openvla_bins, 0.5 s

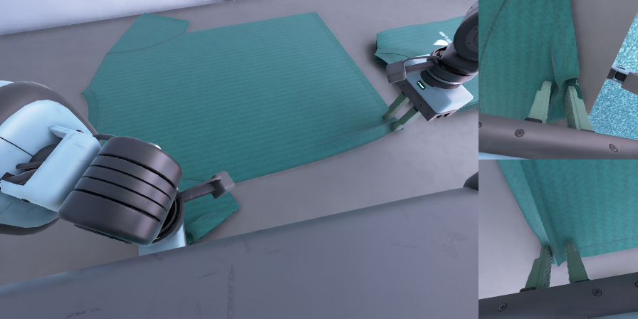R 341 -87 468, 0 46 89, -26 -86 44, 21. L -106 125 360, -7 47 88, 25 86 -44, 22. Base. Head -12 63. Camera 1142, 0 -45 -89

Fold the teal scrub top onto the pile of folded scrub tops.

127 125 130 129 128 128 18 127 124 130 128 128 129 18 128 128 128 128 128
